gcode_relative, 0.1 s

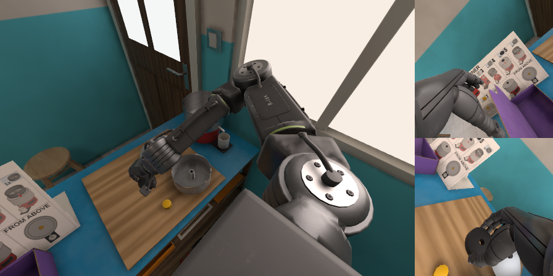R 433 -114 176, 0 0 -100, 94 35 0, 47, tips 13 8 105, 18 67 106, 3 68 105, -11 62 102, -23 63 92. L 451 347 363, 0 0 -100, -100 0 0, 81, tips 13 10 103, 18 -89 104, 3 -90 105, -11 -90 102, -24 -88 86. Base. Head -47 47. Camera 108 -58 666, 46 -50 -73, -73 -68 0

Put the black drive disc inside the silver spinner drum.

T1 G91 G1 X8.3 Y-13.3 Z22.6 A0.0 B0.0 C0.0 S32.2
